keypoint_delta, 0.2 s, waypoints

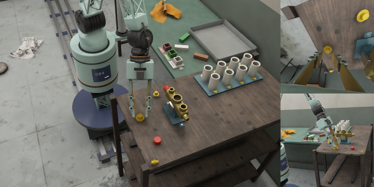R 2 976 772, 0 86 -52, 100 0 1, 45. Base. Camera 1035, 0 74 67, 100 0 0

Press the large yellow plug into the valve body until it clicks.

R500510497501500500501500500 B500500500
